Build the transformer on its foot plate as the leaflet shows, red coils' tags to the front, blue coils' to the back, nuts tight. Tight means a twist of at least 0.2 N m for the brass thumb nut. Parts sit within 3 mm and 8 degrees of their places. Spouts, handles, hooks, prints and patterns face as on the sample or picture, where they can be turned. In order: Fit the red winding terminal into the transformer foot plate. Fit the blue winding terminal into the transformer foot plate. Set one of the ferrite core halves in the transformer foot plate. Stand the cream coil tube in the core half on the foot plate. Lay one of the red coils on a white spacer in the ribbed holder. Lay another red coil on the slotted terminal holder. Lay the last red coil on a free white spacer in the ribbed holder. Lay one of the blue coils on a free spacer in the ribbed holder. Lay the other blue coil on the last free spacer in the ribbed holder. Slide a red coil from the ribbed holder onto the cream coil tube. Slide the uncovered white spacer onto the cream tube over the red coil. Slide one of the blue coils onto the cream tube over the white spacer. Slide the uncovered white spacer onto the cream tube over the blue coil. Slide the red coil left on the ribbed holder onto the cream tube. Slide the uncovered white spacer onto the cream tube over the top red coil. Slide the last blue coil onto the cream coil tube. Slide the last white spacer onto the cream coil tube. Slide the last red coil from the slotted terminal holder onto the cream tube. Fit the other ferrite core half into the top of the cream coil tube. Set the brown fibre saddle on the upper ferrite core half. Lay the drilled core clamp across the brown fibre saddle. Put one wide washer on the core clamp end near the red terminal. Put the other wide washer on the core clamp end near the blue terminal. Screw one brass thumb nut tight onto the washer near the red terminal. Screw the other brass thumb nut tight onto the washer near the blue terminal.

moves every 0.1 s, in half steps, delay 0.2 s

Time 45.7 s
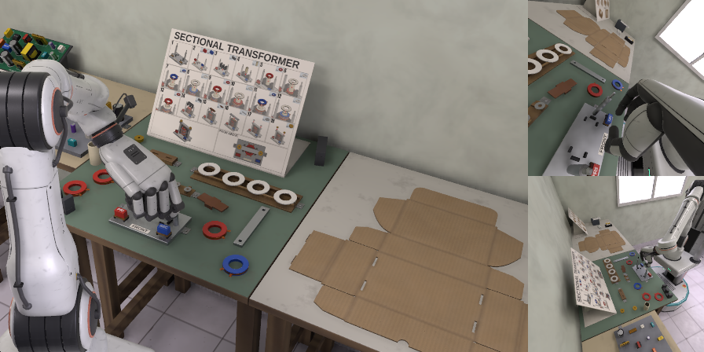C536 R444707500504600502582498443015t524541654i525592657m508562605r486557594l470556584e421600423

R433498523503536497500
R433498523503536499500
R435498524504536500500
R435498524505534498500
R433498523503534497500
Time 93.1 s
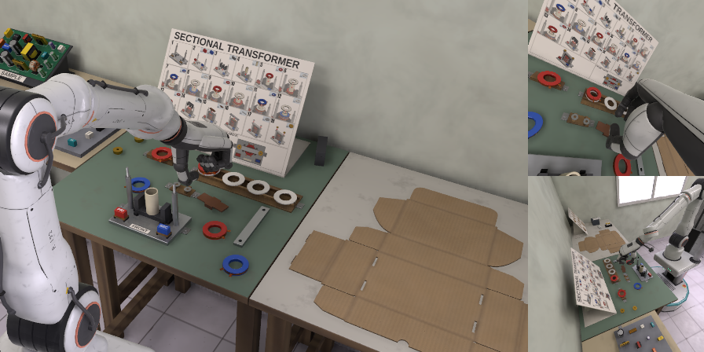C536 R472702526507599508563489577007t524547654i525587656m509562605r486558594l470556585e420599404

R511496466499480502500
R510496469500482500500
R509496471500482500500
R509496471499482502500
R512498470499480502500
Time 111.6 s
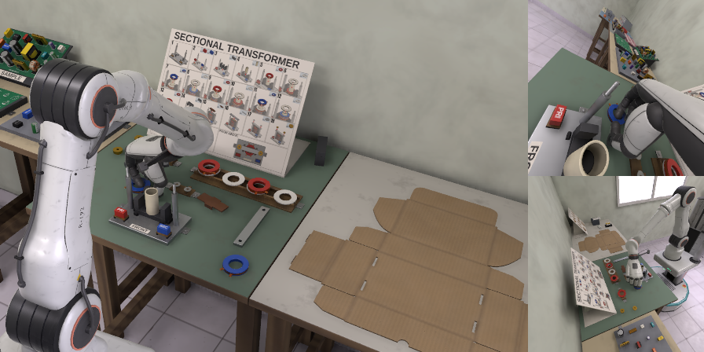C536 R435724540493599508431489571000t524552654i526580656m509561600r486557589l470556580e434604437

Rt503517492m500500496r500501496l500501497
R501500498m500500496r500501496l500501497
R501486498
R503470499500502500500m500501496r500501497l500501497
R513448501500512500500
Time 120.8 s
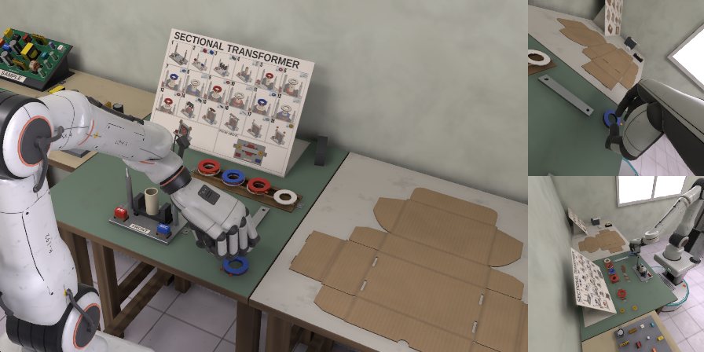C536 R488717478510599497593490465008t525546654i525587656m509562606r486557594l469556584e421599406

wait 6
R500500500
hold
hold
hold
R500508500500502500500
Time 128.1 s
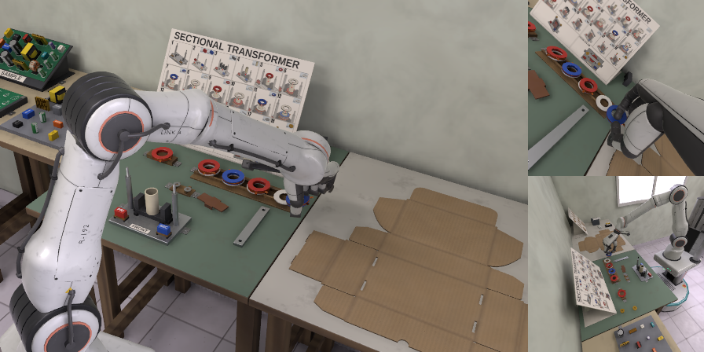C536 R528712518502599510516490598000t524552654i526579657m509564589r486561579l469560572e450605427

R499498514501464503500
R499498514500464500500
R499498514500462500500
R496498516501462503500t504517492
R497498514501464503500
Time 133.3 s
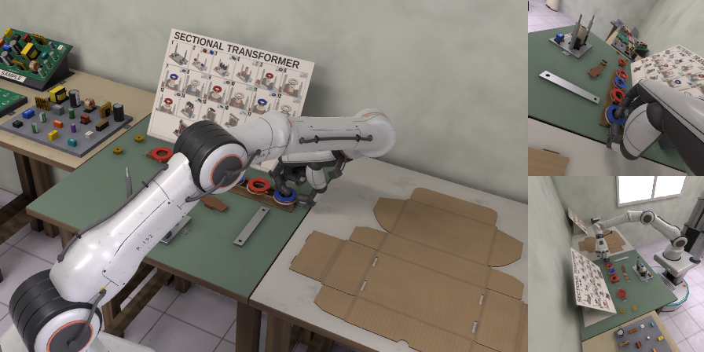C536 R526719532491599506418489557004t524548654i525586657m509561598r486558586l469557578e481638453

R498486499m500500503
R499476497m499500502r500500503
R499468497r500501502l500499501
R498468499m500501502r500501502
R498474499r500501502l500500501
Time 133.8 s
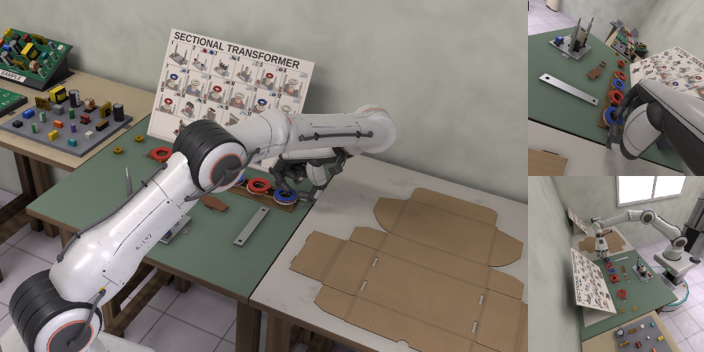C536 R526714532491599506418489557005t524547654i525586657m509561604r486556592l470556584e481637453

R498482499
R498488499
R498492499
hold
hold
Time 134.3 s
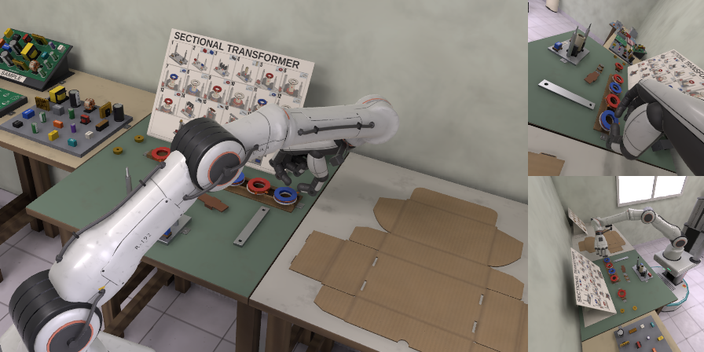C536 R526710532492599506418489557005t524547654i526586657m509562606r486557593l470556585e480636453

hold
Rt501498503i499504504m499500502
Rt500486515i498519516m499501519r499499509l501498503
Rt500463523i498541522m497523552r499504541l503494523
Rt498447517i503553514m496568566r495547574l498520559
Rt499452506i505541503m496581549r494589566l491568564
Rt498472498i506517498m500553520r497577536l488587537
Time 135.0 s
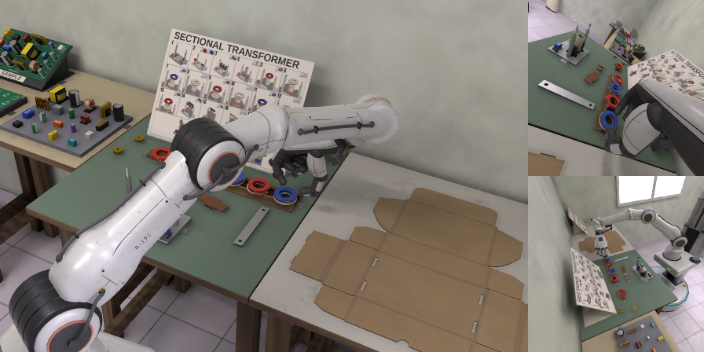C536 R526710532491599506418489557051t524522674i523618678m507571644r486555621l472550600e480636453

Ri503506498m501526501r502543505
Ri502503499m501511499r502517498l498531491
Rt499499500r501511498l500514494
Rl500509496
hold
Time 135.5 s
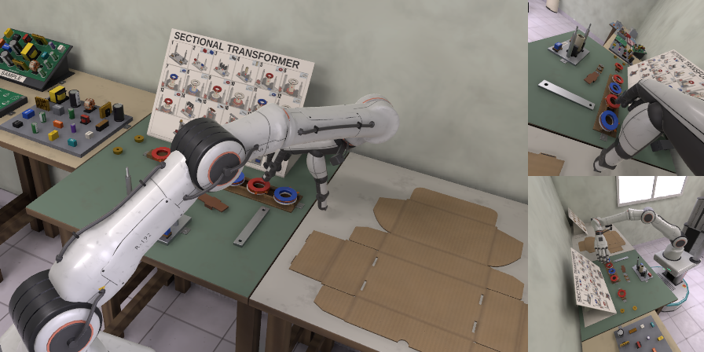C536 R526710532491599506418489557137t522484675i529643679m505647678r482645673l460641649e480636453

Rt500501501i500501500m500498501r500498500
R499492497t500506501i500495500m500493500r500492500l500496502
R498482499t500512501i500490500m500488500r500487500l500492504
R490476505500504500500t500515501i500489500m500489500r500487500l500490505
R475478510498510499500i500489500m500488500r500487500l500490504
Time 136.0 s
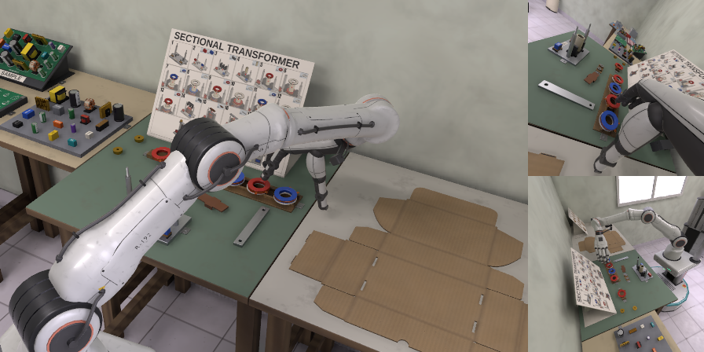C536 R526709532491599506418489557135t521487676i530642678m505644678r482644672l461642648e480636452

R462484515498516499500i500489500m500488500r500487500l500489503
R451490522499520497500i500489500m500488500r500487500l500490503
R446494524499522497500t500501498i500489500m500488500r500487500l500491501
R444496523501522498500t500507500i500489500m500488500r500488500l500489500
R445496526501522498500t500512500i500489500m500488500r500495500l500490500
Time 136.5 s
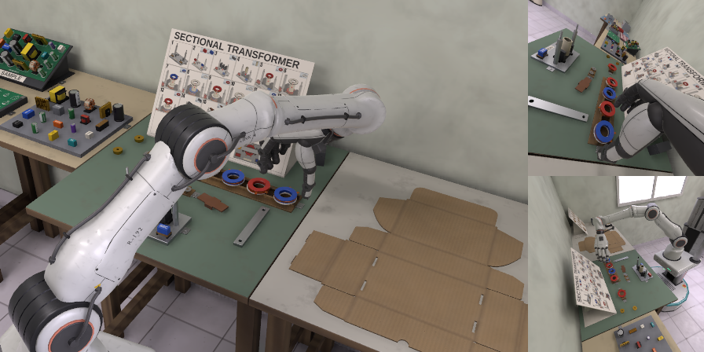C536 R518705537493600506427491567102t521501677i530623678m506625678r483622672l461625655e470625450

R445496526501524498500t500512500i500495500m500495500r500495500l500496500
R443496525501524498500t500511500i500496500m500495500r500497500l500499500
R444494523499524497500t500511500
R446494524499522497500t500504500i500496500l500499500
R445496526501522498500t500500499i500499500
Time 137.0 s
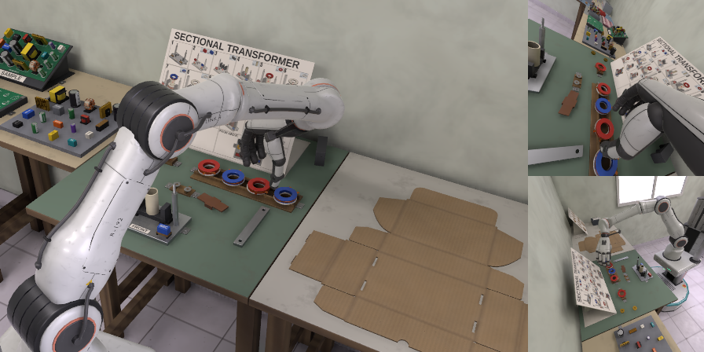C536 R503705544496600505444493582075t521516677i530612678m506612678r483612672l461614655e458615446

R445496526501524498500t500503500
R445496526501524498500t500510499i500496499m500498499
R445496526499522497500t500501500i501500500m500501500
R446496524499522497500t499500500i500501500m500501500
R446496524501524498500t500497500
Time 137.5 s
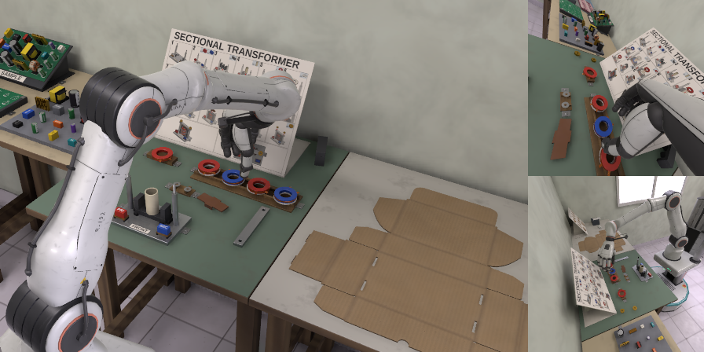C536 R488704552498600505464495593062t522525676i530608678m506609677r483611672l461614655e446609442

R447496525501522498500
R453498522498520499500
R459500518498518499500
R472508513501512498500
R486514503
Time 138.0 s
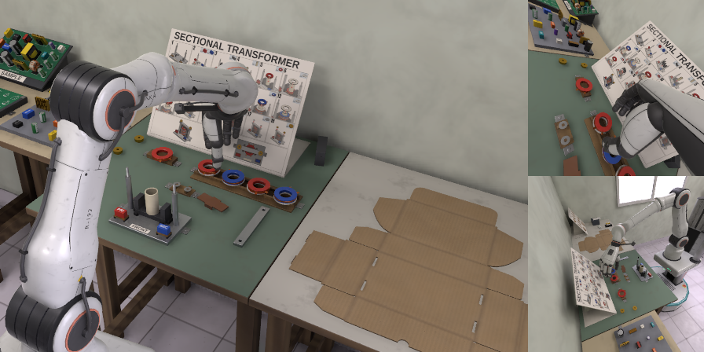C536 R475704559500600502485498599067t521522676i530610678m506610678r483611672l461614655e438606440

R494516500502502501500
R498512499
R501508498
R501506496
hold
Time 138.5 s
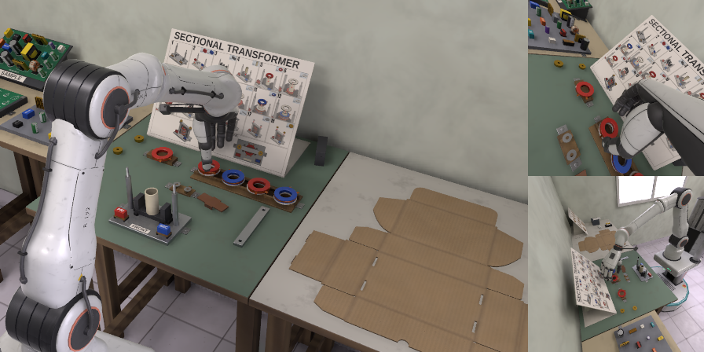C536 R472708561501600503489497599067t521522676i530610678m506610678r483611672l461614655e438606441

hold
hold
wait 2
R501508498
R503516499498500499500
R503522497
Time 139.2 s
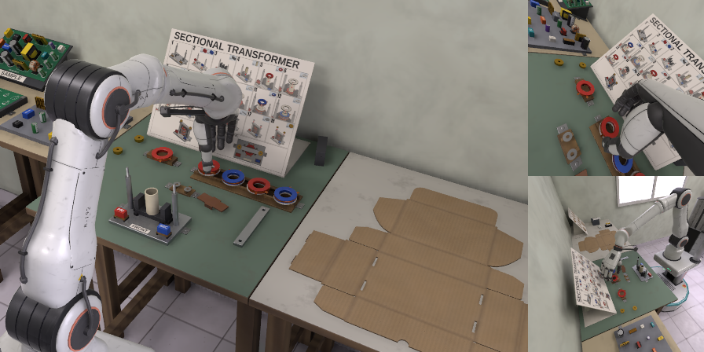C536 R472709560500600503489497599067t521522676i530610678m506610678r483611672l461614655e438606441

R501520498
R501516498
R501510498
hold
hold
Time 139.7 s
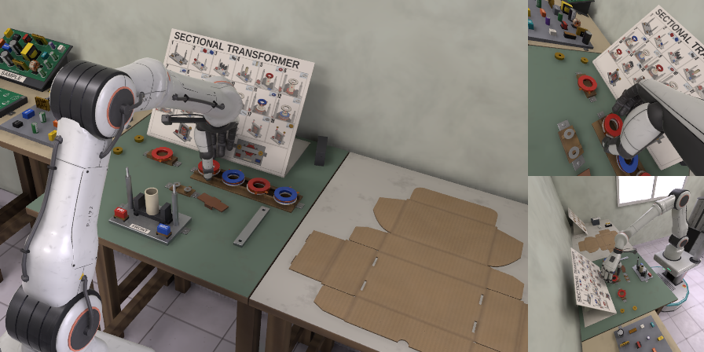C536 R472715560501600502489498599067t521522676i530610678m506610678r483611672l461614655e439607443

hold
Rt500505500i500494500m500495500r500495500l500495500
Rt500511500i500489500m500489500r500489500l500489500
Rt500512500i500488500m500488500r500488500l500488500
Rt500509500i500495500m500495500r500495500l500495500
Rt500498500i500499500m500501500r500495500l500495500
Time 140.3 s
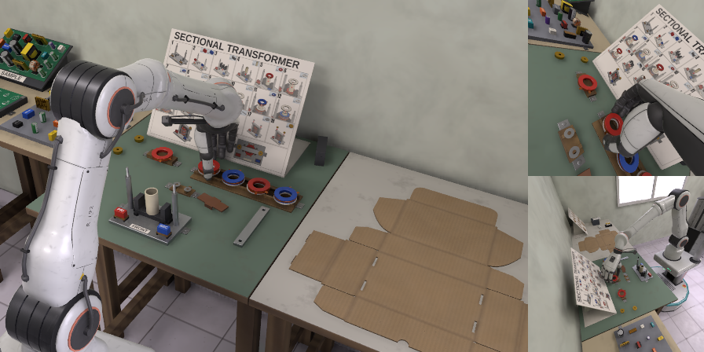C536 R472715560501600502489498599050t521530676i530601678m506601678r483602672l461604655e439607443

Rt500503499i500497499m500500499
Rt501508498i500494498m500497499
Rt501512498i500493498
Ri500494499
Rt501511498i500493499m500496499r500498500l501499500
hold
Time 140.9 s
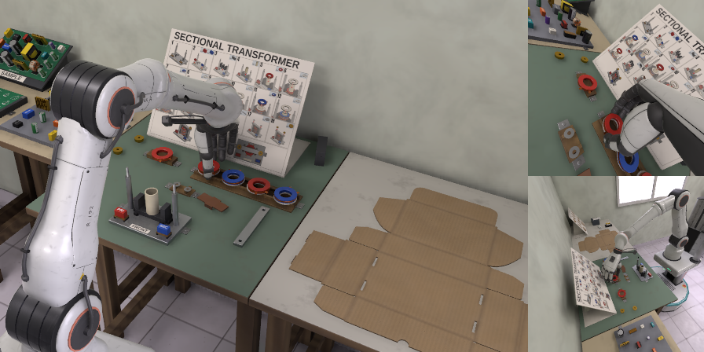C536 R472715560501600502489498599048t522531676i530601678m505601678r483596672l461598655e439607443

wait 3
R499492497
R499480497
R498460495
R492440486499504502500
R483434467500510500500
